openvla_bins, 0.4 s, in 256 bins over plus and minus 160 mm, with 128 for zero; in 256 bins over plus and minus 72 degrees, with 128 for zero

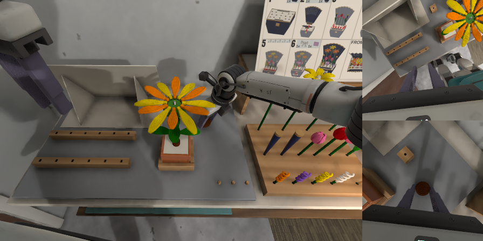R 99 5 692, -16 47 87, 79 -46 39, 47. L -246 -34 329, 0 65 76, 94 27 -23, 38. Base. Head 11 50. Camera 1332, 0 -65 -76

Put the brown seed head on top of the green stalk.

128 94 90 128 120 118 74 128 128 128 128 128 128 76 128 128 128 128 128
